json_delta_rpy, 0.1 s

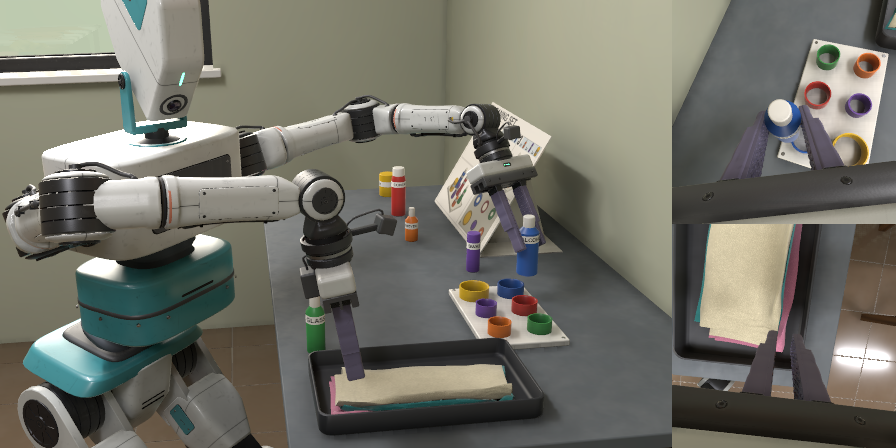R 540 -117 91, 14 11 -98, 62 -78 0, 18. L 592 424 117, 52 -25 -82, -44 -90 -1, 39. Base. Camera 1102 -1002 654, -52 79 -32, 84 55 -2

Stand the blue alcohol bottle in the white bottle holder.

{"left": {"position": {"x": -7.0, "y": -7.0, "z": 1.9}, "rotation": {"roll": 0.4, "pitch": 0.0, "yaw": -1.4}, "grip": 0.27}}
